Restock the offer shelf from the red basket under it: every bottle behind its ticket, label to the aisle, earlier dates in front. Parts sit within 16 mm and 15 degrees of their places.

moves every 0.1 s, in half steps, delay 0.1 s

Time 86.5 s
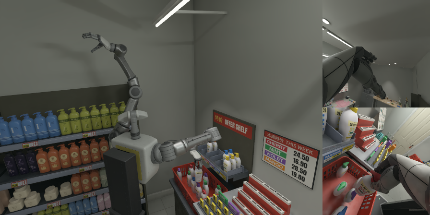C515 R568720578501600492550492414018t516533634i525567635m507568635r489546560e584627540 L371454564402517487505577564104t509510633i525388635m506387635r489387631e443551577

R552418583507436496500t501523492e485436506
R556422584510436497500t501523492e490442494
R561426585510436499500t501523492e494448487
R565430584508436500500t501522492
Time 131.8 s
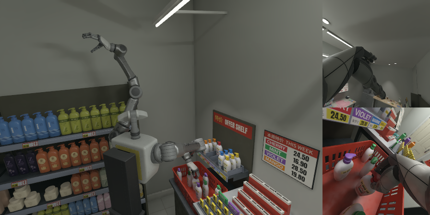C515 R563766598505600494558492419017t516533634i526566635m506567635r489546561e565663560 L371454564402517487505577564104t509510633i525388635m506387635r489387631e443551578

R525406516502464501500t502523492
R533386522504452501500t502523492
R537378523504446501500t502523492
R540376524505444503500t502523492
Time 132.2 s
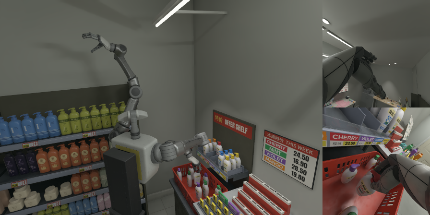C515 R569747602506600498578494438017t516533634i526566635m506567635r489547560e573643557 L371454564402517487505577564104t509510633i525388635m506387635r489387631e444551577

R540376526505444503500t501523492m500489495e531392460
R542376526505442503500t501523492e528394451
R542378526503442503500t501523492
R545380527503442503500t501523492
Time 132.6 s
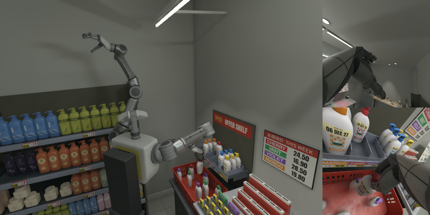C515 R578722608503600503597498475017t516533634i526566635m507567635r489547560e580621546 L371454564402517487505577564104t509510633i525388635m506387635r489387631e443551577

R549382528503440503500t501523492
R557388532503438503500t501523492
R563398534502436501500t501523492
R573420538501436498500t501523492
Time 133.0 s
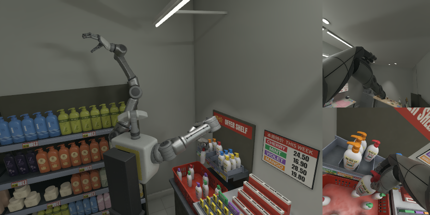C515 R589699614499600505598500519017t516533634i526566635m507567635r489547560e585608529 L371454564402517487505577564104t509510633i525388635m506387635r489387631e443551577

R582446542500438494500t501523492
R584478541502444491500t501523492
R581504538503452489500t501523492
R567524531503462489500t501523492
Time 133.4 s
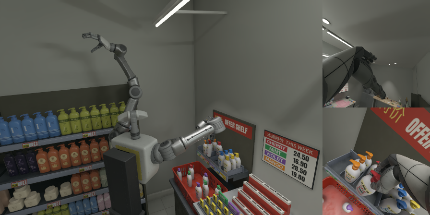C515 R606690623501600504581497558017t516533634i526566635m507567635r489547560e589611523 L371454564402517487505577564104t509510633i525388635m506387635r489387631e443551578

R550534522502474491500t501523492
R528536513503484495500t501523492
R512534505503492497500t501523492
R501528502t501523492
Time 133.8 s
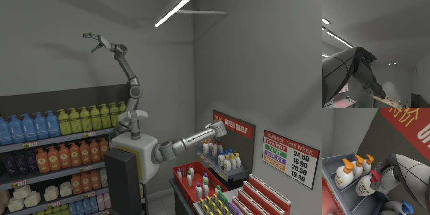C515 R617697627506600506569492572017t516533634i526566635m507567635r489547560e590618524 L371454564402517487505577564104t509510633i525388635m506387635r489387631e443551577

R496518501t501523492e497510518
R496508499500500500500t501524492
Rt501524492
Rt501524492
